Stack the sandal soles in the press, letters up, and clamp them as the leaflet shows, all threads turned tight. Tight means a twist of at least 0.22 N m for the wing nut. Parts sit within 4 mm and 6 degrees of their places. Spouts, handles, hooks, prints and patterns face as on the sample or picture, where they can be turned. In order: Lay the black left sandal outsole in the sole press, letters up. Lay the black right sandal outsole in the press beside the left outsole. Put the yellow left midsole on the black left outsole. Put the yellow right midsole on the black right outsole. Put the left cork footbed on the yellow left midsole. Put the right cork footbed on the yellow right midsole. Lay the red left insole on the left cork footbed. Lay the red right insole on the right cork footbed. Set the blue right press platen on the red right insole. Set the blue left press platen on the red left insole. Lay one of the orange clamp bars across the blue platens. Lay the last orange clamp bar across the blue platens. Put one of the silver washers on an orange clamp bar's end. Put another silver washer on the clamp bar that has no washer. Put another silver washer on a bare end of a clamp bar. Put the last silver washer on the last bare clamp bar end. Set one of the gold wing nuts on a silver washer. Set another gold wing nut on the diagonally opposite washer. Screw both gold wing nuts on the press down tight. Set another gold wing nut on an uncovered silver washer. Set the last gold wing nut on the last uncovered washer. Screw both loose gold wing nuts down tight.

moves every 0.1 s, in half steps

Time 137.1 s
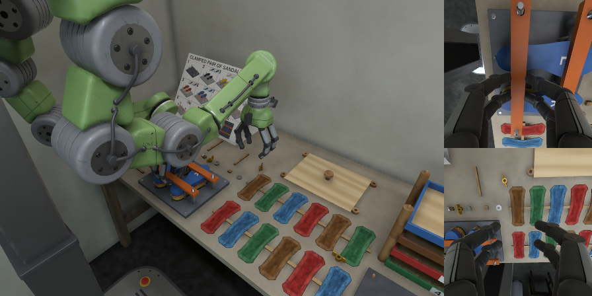C536 R523630434500600500575500433055t518464646i518535646m482536647r482464647e472584378 L455658433500600501566500575019t518517646i518483646m482483646r482517646e379605429

hold
L497500500
hold
Li500523490m500519493
hold
Rt500494502i500506502m500506501r500495501
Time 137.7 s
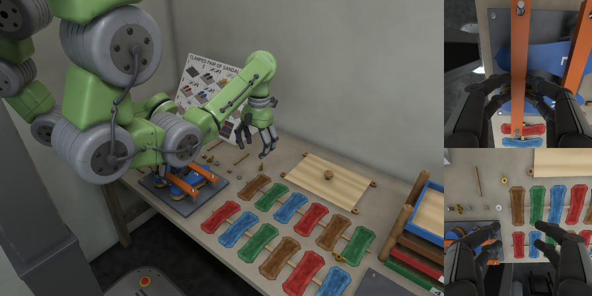C536 R523630434500600500575500433055t518464646i518535646m482536647r482464647e472584378 L455658433500600500566500575019t518517646i518483646m482483645r482517646e379605429

Rt500482504i500518504m500518503r500483503
Rt500471502i500530502m500530501r500470501
Rt500472499i500532498m500532498r500468498
Rt500479497i500523497r500477497
